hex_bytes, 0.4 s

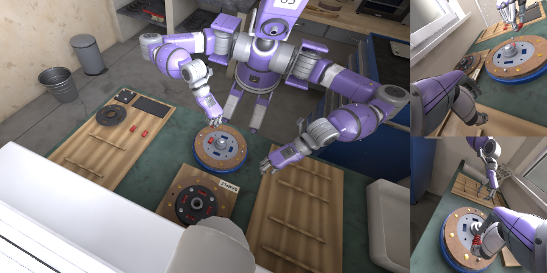R 74 622 527, 0 100 0, 68 0 -73, 13, tips 15 27 124, 15 65 126, 6 45 62, -10 42 56. L 295 657 352, 0 100 0, 93 0 36, 43, tips 14 -18 124, 23 -75 126, 6 -76 126, -10 -40 66. Base. Camera 730, 6 80 59, 100 -7 0

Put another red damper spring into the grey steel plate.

962A509347FA7F349EFFF7F87F180180080080080080080080080C8018008008008008008008CE800800800800800800800800800800800800800800800
